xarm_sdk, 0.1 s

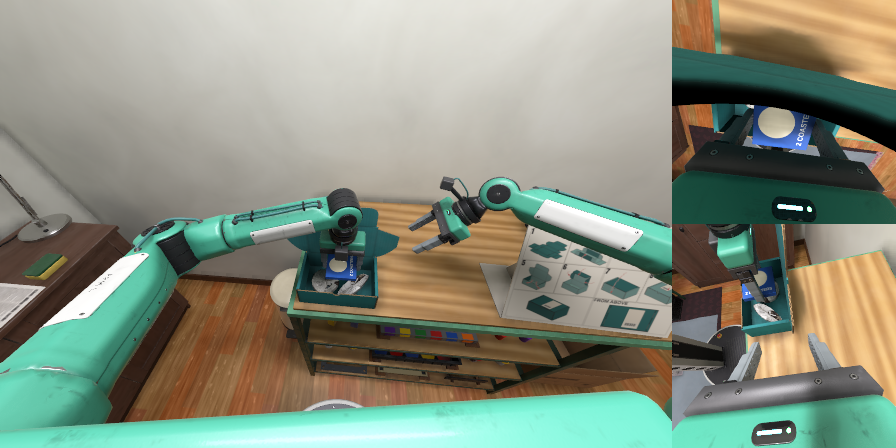R 527 -243 208, 9 66 -74, 99 -14 0, 70. L 504 -42 130, 0 1 -100, -15 -99 -1, 84. Base. Camera 137 -10 662, 71 -3 -71, -5 -100 0
right.set_servo_cartesian([526.7, -243.3, 207.5, -179.8, -42.1, 81.7])
right.set_gripper_position(537)
left.set_servo_cartesian([503.8, -42.3, 130.3, -179.5, 0.1, -8.5])
left.set_gripper_position(649)
base.move(0.0, 0.0, 0.0)

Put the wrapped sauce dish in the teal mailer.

right.set_servo_cartesian([545.9, -238.2, 206.2, -179.7, -41.8, 81.8])
right.set_gripper_position(526)
left.set_servo_cartesian([504.8, -39.3, 131.2, -179.9, -0.2, -8.4])
left.set_gripper_position(628)
base.move(0.0, -0.2, 0.0)
